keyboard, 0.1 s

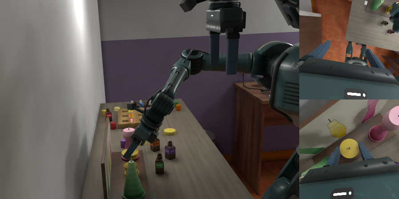R -83 455 970, -54 83 16, 27 -1 96, 56. L 158 120 692, 0 100 0, -9 0 100, 110. Base. Camera 554, -1 27 96, 100 4 0

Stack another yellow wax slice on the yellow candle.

R> f7 x3
